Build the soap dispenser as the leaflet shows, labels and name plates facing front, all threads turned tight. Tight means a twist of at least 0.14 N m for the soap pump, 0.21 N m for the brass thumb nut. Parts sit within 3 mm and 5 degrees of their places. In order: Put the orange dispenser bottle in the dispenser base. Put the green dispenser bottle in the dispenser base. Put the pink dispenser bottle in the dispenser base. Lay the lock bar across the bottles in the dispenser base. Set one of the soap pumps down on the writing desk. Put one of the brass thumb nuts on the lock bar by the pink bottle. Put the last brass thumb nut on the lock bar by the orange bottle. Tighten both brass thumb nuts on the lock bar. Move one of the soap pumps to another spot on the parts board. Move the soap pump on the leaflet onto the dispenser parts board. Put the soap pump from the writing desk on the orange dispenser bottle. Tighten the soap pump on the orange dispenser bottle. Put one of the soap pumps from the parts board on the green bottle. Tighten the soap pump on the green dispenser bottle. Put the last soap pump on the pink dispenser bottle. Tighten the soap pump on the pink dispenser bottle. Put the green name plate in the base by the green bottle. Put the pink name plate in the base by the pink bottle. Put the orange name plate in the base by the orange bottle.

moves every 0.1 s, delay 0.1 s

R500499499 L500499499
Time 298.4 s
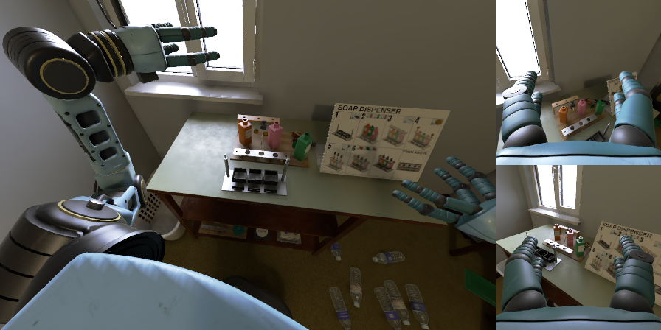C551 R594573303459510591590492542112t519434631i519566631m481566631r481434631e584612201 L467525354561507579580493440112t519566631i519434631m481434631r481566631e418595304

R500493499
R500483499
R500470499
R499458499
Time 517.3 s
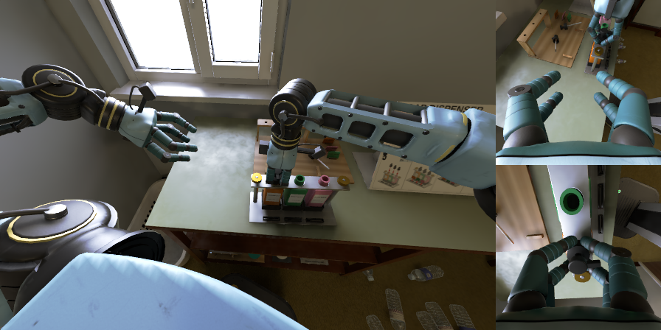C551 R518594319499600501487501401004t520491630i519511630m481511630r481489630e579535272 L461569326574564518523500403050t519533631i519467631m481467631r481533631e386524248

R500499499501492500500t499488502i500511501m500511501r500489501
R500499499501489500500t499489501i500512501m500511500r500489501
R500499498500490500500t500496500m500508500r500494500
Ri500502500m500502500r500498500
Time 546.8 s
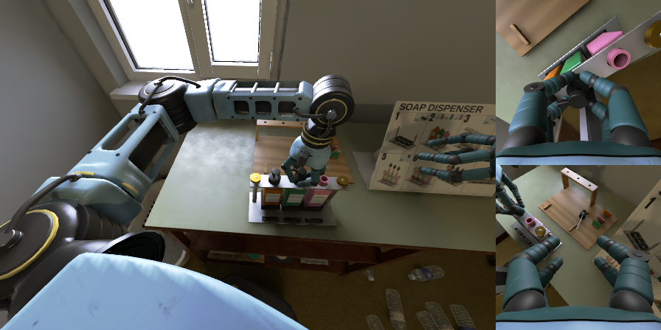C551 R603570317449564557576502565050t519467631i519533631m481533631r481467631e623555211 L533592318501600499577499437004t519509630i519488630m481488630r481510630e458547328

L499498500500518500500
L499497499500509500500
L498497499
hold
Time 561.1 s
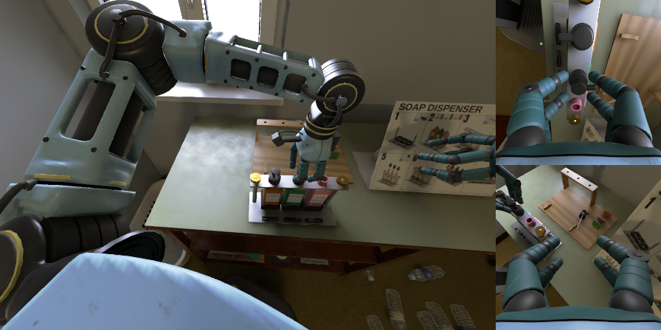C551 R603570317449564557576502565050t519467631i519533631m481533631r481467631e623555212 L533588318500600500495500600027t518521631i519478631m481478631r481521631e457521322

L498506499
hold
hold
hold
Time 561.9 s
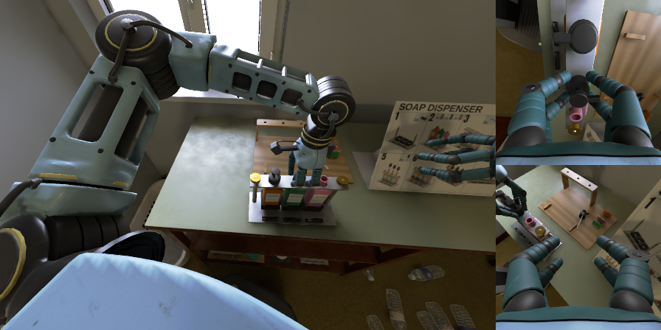C551 R603570317449564557576502565050t519467631i519533631m481533631r481467631e623555212 L533593318500600500496500600018t518517631i519483632m481482631r481518631e458523322

Li500506500m500505500r500494500
Lt500495500i500506500m500502500r500499500
Lt500495500i500502499m500500499
Lt500498499i500506497m500506498r500493497
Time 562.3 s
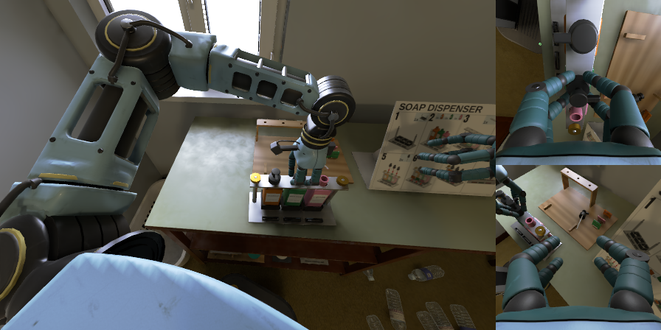C551 R603570317449564557576502565050t519467631i519533631m481533631r481467631e623555212 L533592318500600500496500600009t518513631i519488632m481484632r481516632e458523322

Lt500494497i500514494m500515495r500483494
Lt500491496i500518492m500519493r500480492
L499500499500512500500i500515493m500517493r500482492
L499500499500532500500i500514493m500515493
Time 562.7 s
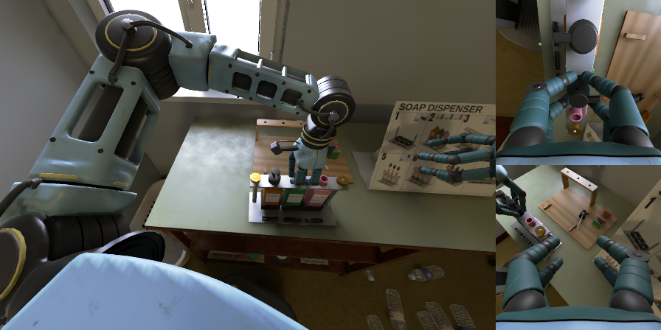C551 R603570317449564557576502565050t519467631i519533631m481533631r481467631e623555212 L533593318500600500496500600003t519511630i519491630m481487631r481514631e458523322

L499500500500551500500e499507503
L499500500500560500500t500492496i500515493m500516493r500482492
L499499499500562500500t500491496i500517492m500518492r500480491
L498499499500563500500t500490495i500519490m500520490r500478489
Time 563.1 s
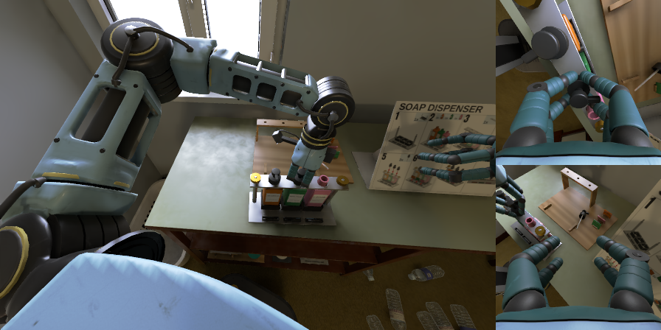C551 R603570317449564557576502565050t519467631i519533631m481533631r481467631e623555212 L533593318500600500554500584001t519509629i519492630m481487631r481514631e458525323

L498500499500563500500i500519489m500521489r500477488
L498499500500563499500
L498499499500563500500
L499499499500563500500m500520490e500507502
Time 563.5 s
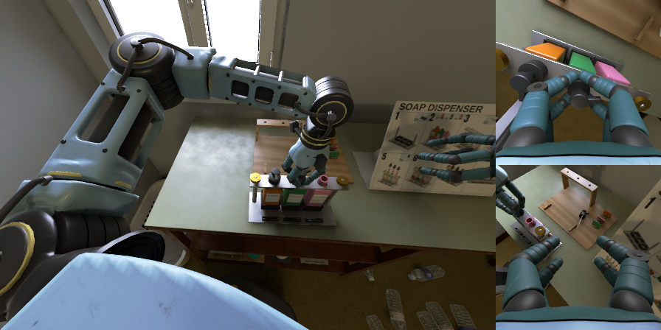C551 R603570317449564557576502565050t519467631i519533631m481533631r481467631e623555212 L533593318500600500598500521000t520508629i519493630m481488630r481514631e457529325

L499499499500563500500
L499499499500563500500
L498499499500563500500
L498499500500563500500
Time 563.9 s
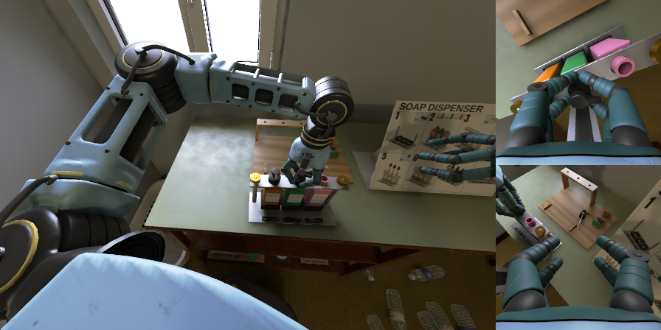C551 R603570317449564557576502565050t519467631i519533631m481533631r481467631e623555212 L533593318500600499584500446000t520508629i519493630m481488630r481514631e457532326

L498499500500551500500
L498499500500530499500
hold
hold
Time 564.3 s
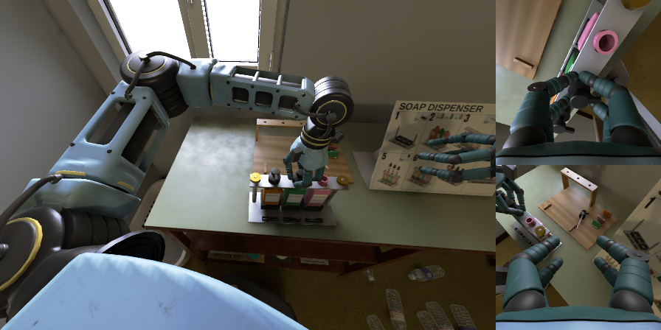C551 R603570317449564557576502565050t519467631i519533631m481533631r481467631e622555212 L533593318500600499543499410000t520508629i519493629m481488630r481514631e457535327

L498498499
hold
L498499499500503500500
L498499499500509500500e502497499
L498499499500514500500
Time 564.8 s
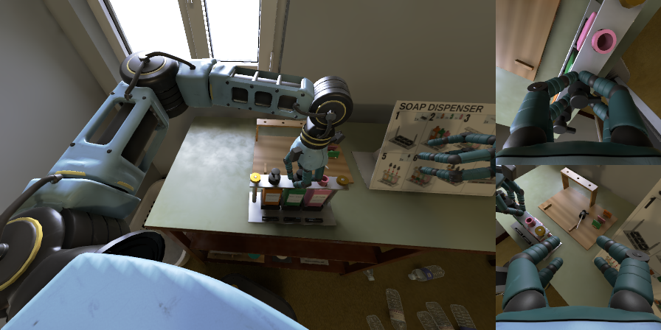C551 R603570317449564557576502565050t519467631i519533631m481533631r481467631e622555212 L533593318500600499541499409000t520508629i519493630m481488630r481514631e456535327

L498499499501517500500
L498499499501517500500
L498499499500517500500
L498499499500517500500
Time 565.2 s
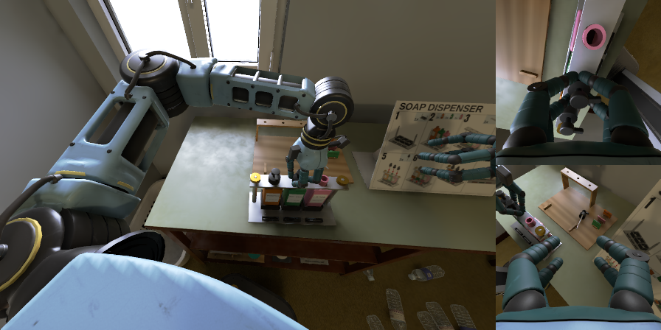C551 R603570317449564557576502565050t519467631i519533631m481533631r481467631e622555212 L533593318500600500522500402000t520508629i519493630m481488630r481514631e457534326

L498499499500518500500
L498499499500518499500
L498499499500518499500
L498499500500517500500
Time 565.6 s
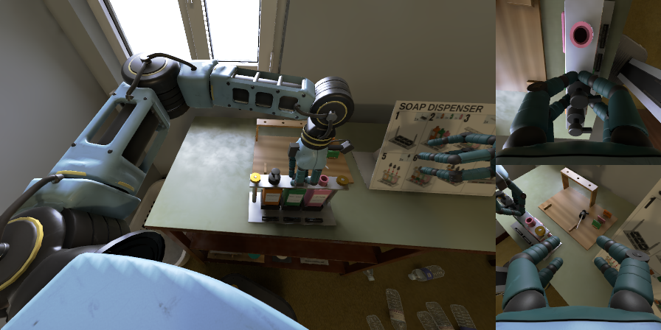C551 R603570317449564557576502565050t519467631i519533631m481533631r481467631e622555212 L533593318500600499501499400000t520507628i519492630m481489630r481514631e457535327

L498499500500518500500
L498499499500515500500
hold
hold
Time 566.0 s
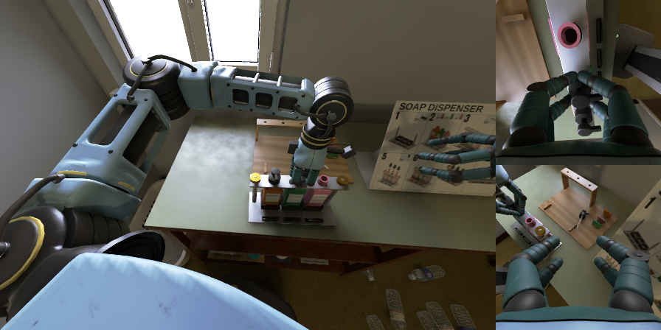C551 R603570317449564557576502565050t519467631i519533631m481533631r481467631e622555212 L533593318500600499481499402000t521506628i519492630m481491629r481514631e457536327

hold
L498498499500498500500i500519490r500477489
L498498499500495500500t498498499i500511494m500510495r500484493
L498498499500495500500t498508501i500498499m500498499r500497498
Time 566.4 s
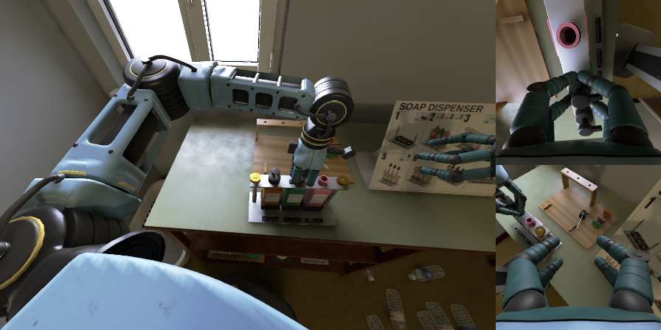C551 R603570317449564557576502565050t519467631i519533631m481533631r481467631e622555212 L533593318500600499482499402000t521506628i519492630m481491629r481514631e457536327

L498498499500495500500t498514503i500488501m500489501r500507500
L498499499500490500500t499515503i500487501m500488501r500508500
L498499499501485500500t499514503i500486502m500488502r500508500
L499499499501487499500t499505501i500490501r500504500
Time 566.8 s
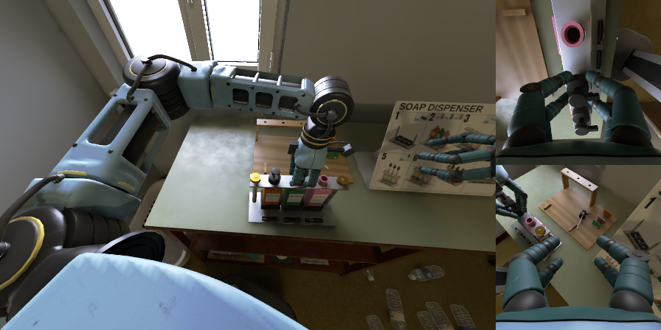C551 R603570317449564557576502565050t519467631i519533631m481533631r481467631e623555212 L533593318500600499492499400022t519520631i519482630m481481630r481520631e457536327

Lt499501500i500497500m500498500r500501500
L499500500500498500500t500498500i500501500m500501500
Lr500499500
Li500502500
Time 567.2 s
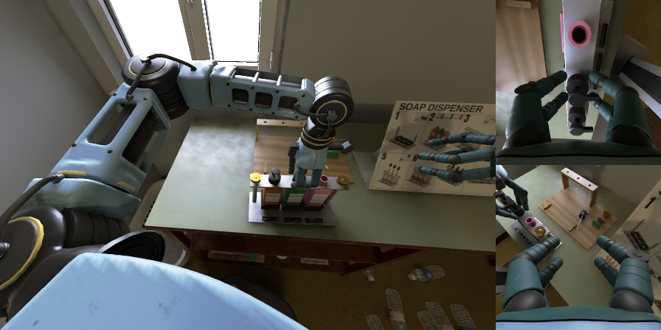C551 R603570317449564557576502565050t519467631i519533631m481533631r481467631e623555212 L533593318500600500500500400029t519522631i519477631m481477631r481522631e457536327

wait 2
Lt500494500i500505500m500505500r500496500
hold
Lt500494499i500505500m500505500r500496500
Lt500494499i500505500m500505500r500496500
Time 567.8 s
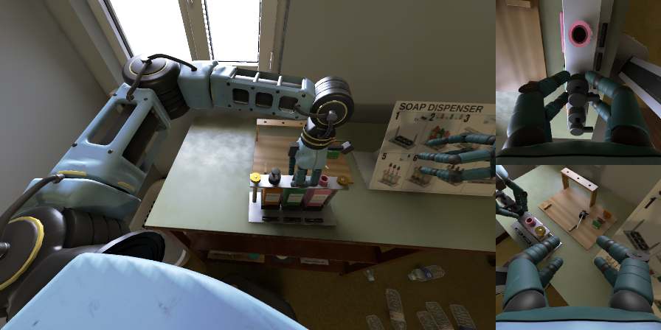C551 R603570317449564557576502565050t519467631i519533631m481533631r481467631e623555212 L533593318500600500500500400018t519516631i519482631m481482631r481519631e457536327

Lt500494500i500505500m500505500r500496500
Li500505500m500505500r500496500
Lt500501500i500500499m500501500r500496500
Li500499499r500496500
Lt500499499i500502499m500502499r500501500
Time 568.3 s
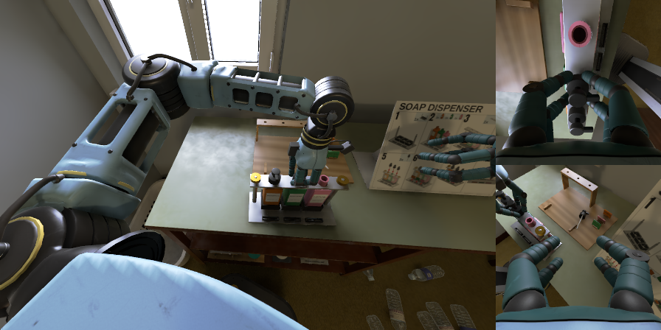C551 R603570317449564557576502565050t519467631i519533631m481533631r481467631e623555212 L533593318500600500500500400013t519513632i519484631m481485632r481514631e457536327

Lt500491497i500511497m500511496r500493497
Lt500487495i500518494m500517493r500486494
Li500517493m500517493r500484493
L499499499500502500500t499489495
L499499499500507500500t499488496i500516493m500517493r500484493
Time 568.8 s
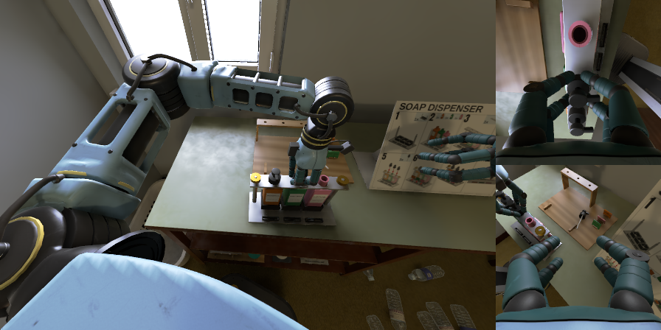C551 R603570317449564557576502565050t519467631i519533631m481533631r481467631e623555212 L533593318500600500500500400007t519511631i519487631m481488631r481512630e457536327

L499499499500511500500t499487494i500519491m500519491r500482491
L498499500500513499500t499487494i500520490m500520490r500481490
L498499500500514499500t499487494i500521490m500520490r500481490
L498499500500514500500
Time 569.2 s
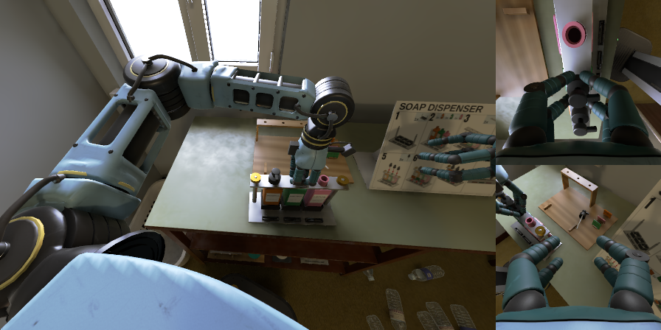C551 R603570317449564557576502565050t519467631i519533631m481533631r481467631e623555212 L533593318500600500489500401005t519509630i519488630m481489631r481511630e457536327

L499499499500511500500
L499499499500507500500
hold
hold
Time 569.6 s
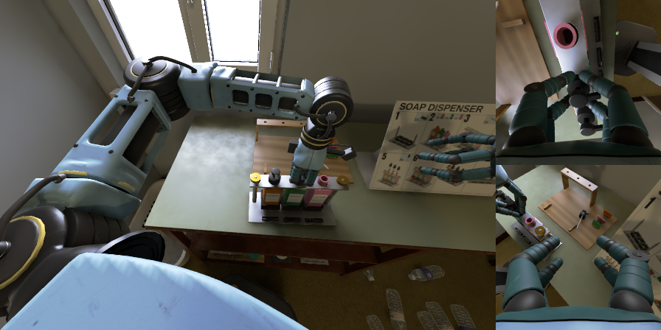C551 R603570317449564557576502565050t519467631i519533631m481533631r481467631e623555212 L533593318500600500476500403004t520508630i519488630m481491630r481511630e457537327

hold
L498499499500504500500
L498499499500509500500
L498499499500512500500
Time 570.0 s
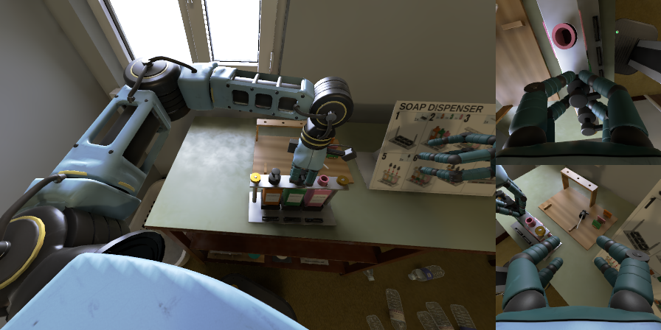C551 R603570317449564557576502565050t519467631i519533631m481533631r481467631e623555212 L533593318500600500473500404003t520508630i519488630m481492630r481510629e457537327

L499498499500512500500
L499498499500509500500
hold
hold
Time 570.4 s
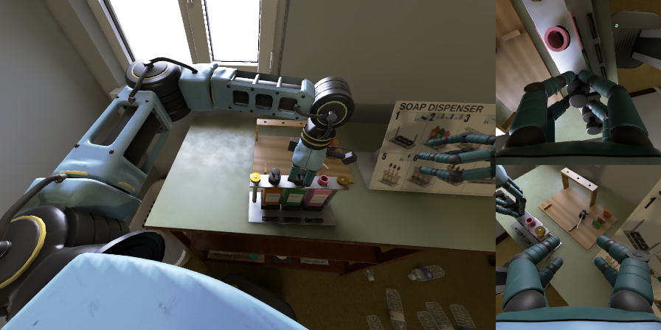C551 R603570317449564557576502565050t519467631i519533631m481533631r481467631e623555212 L533593318500600500461500408003t521508630i519488630m481492630r481510629e457537327

hold
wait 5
L498498498500497500500t499491495i500518491m500515492r500484492
L498498498500493500500t499500498i500507496m500504497r500495497
L498498499500490500500t498510501i500495500m500492501r500507501e501495499
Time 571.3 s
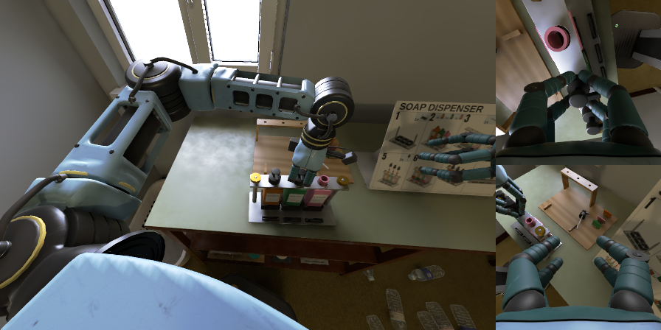C551 R603570317449564557576502565050t519467631i519533631m481533631r481467631e623555211 L533593318499600500463500407003t521508630i519488630m481491630r481510629e457537327

L499498499500488499500t498513502i500491501m500487502r500511502
L499498499500481499500t499513501i500490501m500487501r500511501
L498499499500474500500t499508501i500491501m500488501
L498500500500479500500t499502500i500495500m500495500r500503500
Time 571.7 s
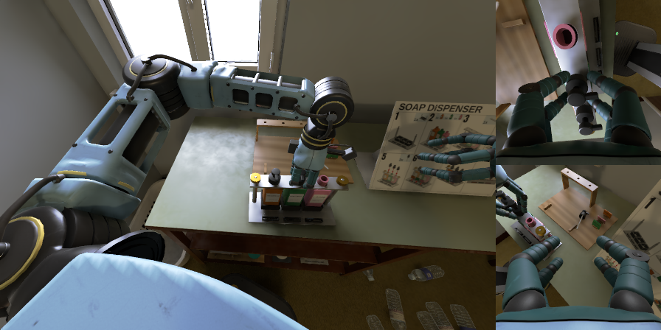C551 R603570317449564557576502565050t519467631i519533631m481533631r481467631e623555212 L533593318500600500481500402025t519522631i519480631m481480631r481520631e457536327

L499500500500489500500i500499500m500499500
Li500501500m500502500
Lt500499500
hold
Li500501500
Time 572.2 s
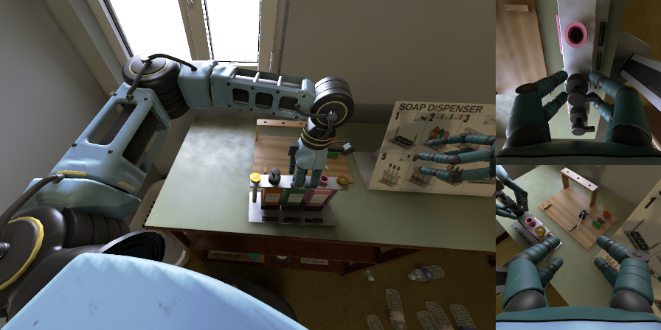C551 R603570317449564557576502565050t519467631i519533631m481533631r481467631e623555212 L533593318500600500495500400028t518522631i519478631m481478631r481522631e457536327

hold
L498500500
hold
L498501500
hold
L499500500
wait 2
L499489499
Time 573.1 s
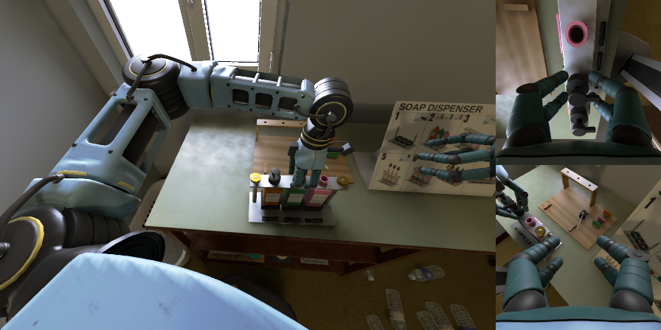C551 R603570317449564557576502565050t519467631i519533631m481533631r481467631e623555212 L533593318500600500495500400027t518522631i519478631m481478631r481522631e457536327

L499478500500499500500
L501468503499496500500
L505466507498491500500
L511474513495479500500
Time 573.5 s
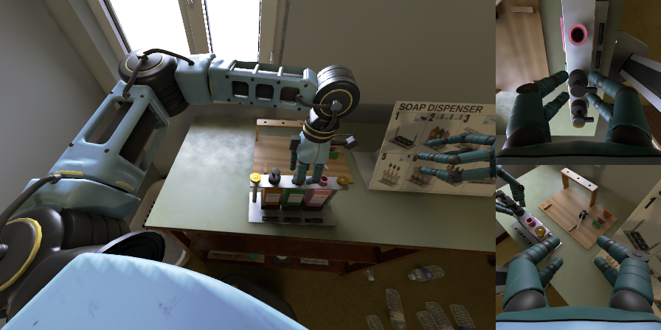C551 R603570317449564557576502565050t519467631i519533631m481533631r481467631e623555212 L533587318500600499497499400027t518522631i519478631m481478631r481522631e457533326

L516485520492467501500
L519495525490459501500
L521499527489456500500
L522500528489456498500
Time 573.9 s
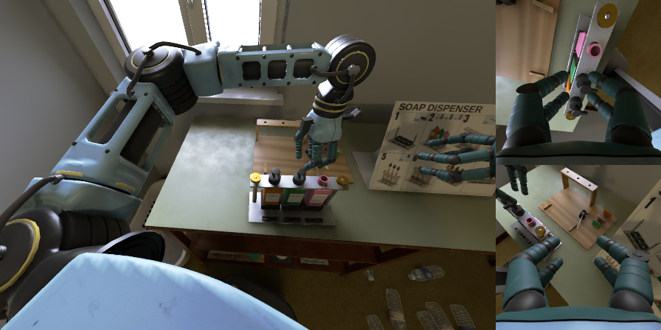C551 R603570317449564557576502565050t519467631i519533631m481533631r481467631e623555212 L538580325501600490531491405027t518522631i519478631m481478631r481522631e462532325

L521500528490455496500
L521500528491455495500e508504498
L521501528492455493500
L521503527493456492500
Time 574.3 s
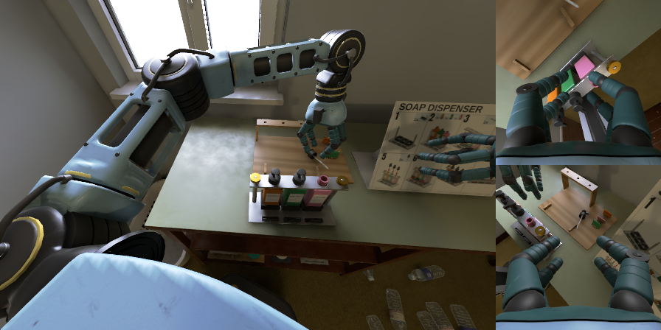C551 R603570317449564557576502565050t519467631i519533631m481533631r481467631e623555212 L547580335512597480575478438027t518522631i519478631m481478631r481522631e467535324

L520509526494456491500
L518524524495460491500
L516539522497464491500
L515550520498468491500
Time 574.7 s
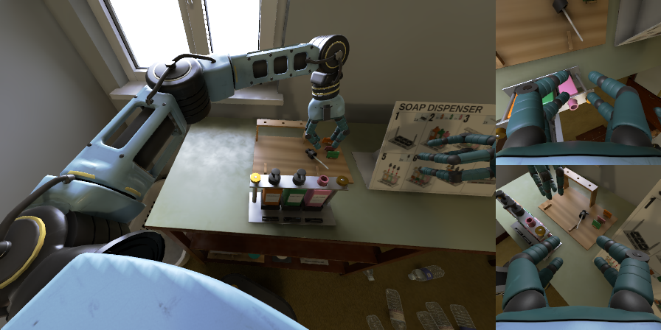C551 R603570317449564557576502565050t519467631i519533631m481533631r481467631e623555212 L555584345531594483593467487027t518522631i519478631m481478631r481522631e467537325

L515554518499470491500
L513551516500472492500
L511546514500475493500
L508537510500480494500
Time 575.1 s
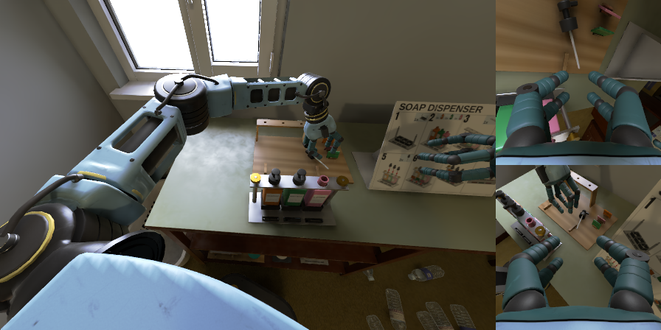C551 R603570317449564557576502565050t519467631i519533631m481533631r481467631e623555212 L561602352544590495588458523027t518522631i519478631m481478631r481522631e465546326

L506528507500485495500
L503516504501491497500
hold
hold
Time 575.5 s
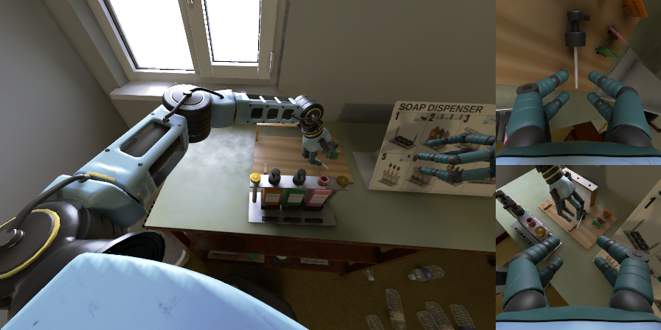C551 R603570317449564557576502565050t519467631i519533631m481533631r481467631e623555212 L564613355549587505579454540027t518522631i519478631m481478631r481522631e466550326

hold
L502506500500500500500t500496500i500505500m500505500r500496500
L505513500
L507518500t500496500i500504500r500496500
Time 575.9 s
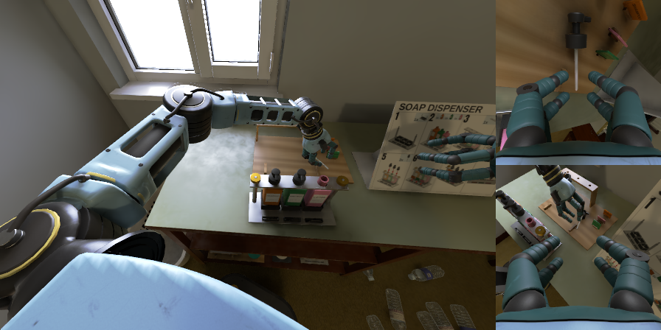C551 R603570317449564557576502565050t519467631i519533631m481533631r481467631e623555212 L564614356549587506578453541025t518521631i519479631m481479631r481521631e467551326

L507518500t500496499i500506498m500506498r500494499
L506515500t500499500i500501500m500501500r500500501
L504512500i500499500r500500501
Li500498501m500498501
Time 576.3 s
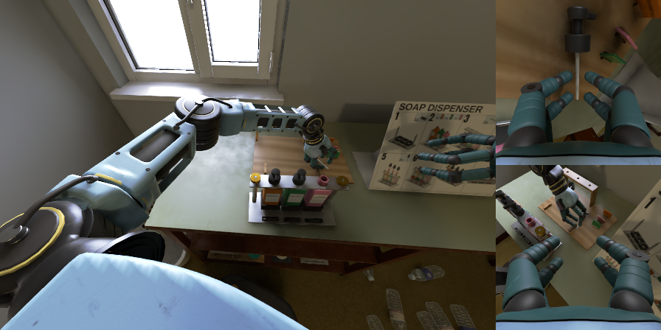C551 R603570317449564557576502565050t519467631i519533631m481533631r481467631e622555212 L567620356549587505579454541015t518516631i519485630m481485630r481516631e471555325

hold
L499500499
hold
hold
Lt500495500i500505500m500505500r500494500
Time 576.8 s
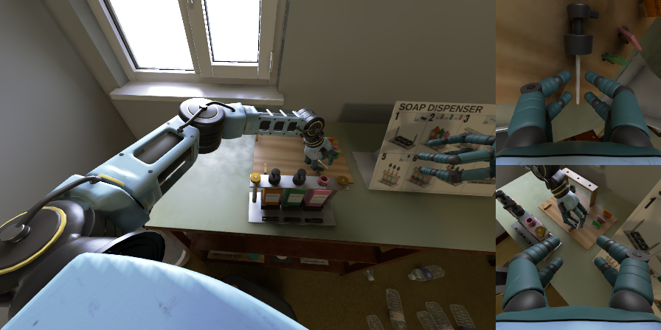C551 R603570317449564557576502565050t519467631i519533631m481533631r481467631e623555212 L568622356549587506578453541017t518517631i519483631m481483631r481517632e472556324

hold
L499500499t500495500i500505500m500506500r500494500
Lt500495500i500505500m500506500r500494500
Lt500495500i500505500m500506500r500494500
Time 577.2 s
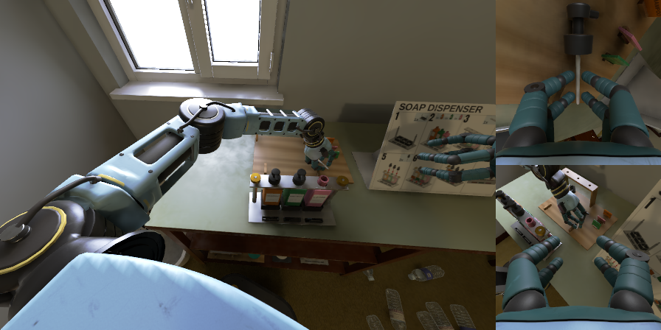C551 R603570317449564557576502565050t519467631i519533631m481533631r481467631e623555212 L568622356549587506578453541007t518511631i519488631m481488631r481512632e472556324

Lt500495500i500505500m500506500r500494500
Lt500499500i500501500m500502499r500497499
Lt500495497i500508496m500509495r500490495
Lt500490495i500516492m500517491r500483491
